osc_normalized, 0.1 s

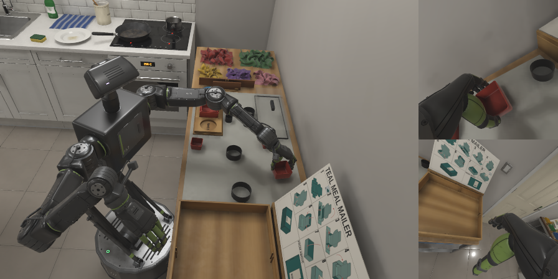R 435 -374 308, 0 0 -100, 100 0 0, 96, tips 15 -12 123, 21 106 124, 4 106 125, -13 107 122, -28 104 102. L 713 292 75, 1 0 -100, -84 -54 0, 76, tips 16 -6 125, 21 -98 127, 4 -95 125, -13 -95 122, -27 -92 108. Base. Camera 770 -729 1140, -28 67 -69, 90 43 5

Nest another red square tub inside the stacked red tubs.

[0.000, 0.000, 0.000, 0.000, 0.000, 0.000, -1.00, 0.000, 0.000, 0.000, 0.000, 0.000, 0.000, 0.000, 0.000, 0.000, 0.000, 0.000, 0.000, 0.000, 0.000, 0.000, -0.115, 0.061, 0.040, 0.000, 0.000, 0.000, -0.26, -0.005, -0.008, 0.002, 0.000, 0.000, 0.000, 0.000, 0.000, 0.000, -0.004, -0.006, -0.003, 0.000, 0.000, 0.000, 0.000, 0.000, 0.000]
